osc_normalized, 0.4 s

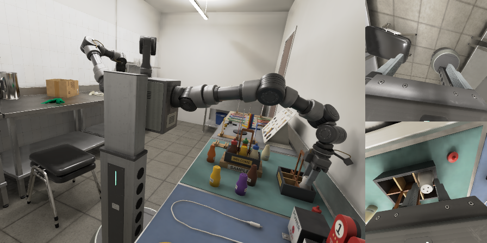R 10 -833 84, -1 13 -99, -100 -2 0, 41. L 416 478 236, 0 0 -100, 0 -100 0, 110. Base. Camera -811 -558 462, 90 33 -27, 37 -92 10

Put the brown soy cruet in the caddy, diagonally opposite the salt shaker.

[-0.004, 0.003, 0.036, 0.000, 0.000, 0.000, 0.20, 0.000, 0.000, 0.000, 0.000, 0.000, 0.000, -1.00, 0.000, 0.000, 0.000]
